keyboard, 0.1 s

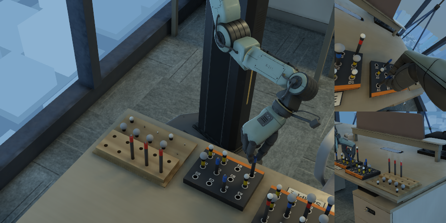R 272 1092 961, -6 100 -3, -90 -7 -42, 0, tips 20 43 148, 22 69 150, 8 54 76, -14 52 67. Camera 1204, 0 68 73, 100 0 0

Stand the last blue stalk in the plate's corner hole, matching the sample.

> f1
